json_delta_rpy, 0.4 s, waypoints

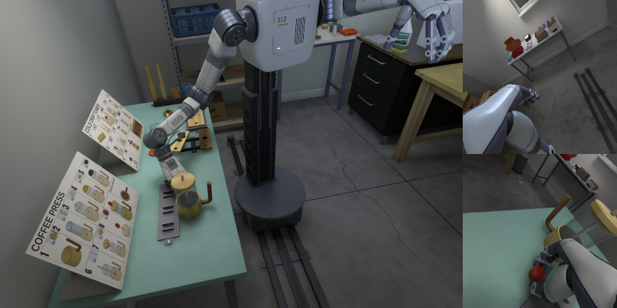R 226 -553 18, 0 0 -100, 97 26 0, 21, tips 15 29 124, 24 66 125, 6 65 125, -10 40 65, -21 39 59. L 610 -13 544, 0 0 -100, -100 0 0, 96, tips 15 12 123, 21 -106 124, 4 -106 125, -13 -107 122, -28 -104 102. Base. Camera 1015 -647 776, -72 29 -63, 43 90 -8

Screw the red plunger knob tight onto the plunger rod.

{"right": {"position": {"x": 0.0, "y": 0.1, "z": 29.4}, "rotation": {"roll": -0.1, "pitch": -0.2, "yaw": -0.8}, "grip": 0.06, "thumb": {"thumb_x": 0.8, "thumb_y": 16.5, "thumb_z": -4.2}, "index": {"index_x": -1.0, "index_y": -7.5, "index_z": -2.0}, "middle": {"middle_x": -0.9, "middle_y": -9.1, "middle_z": -3.2}, "ring": {"ring_x": 0.0, "ring_y": 0.0, "ring_z": -4.2}, "little": {"little_x": 1.0, "little_y": 1.0, "little_z": -3.7}}, "base": {"forward": -0.2, "left": 0.0, "turn_left": 0.0}}
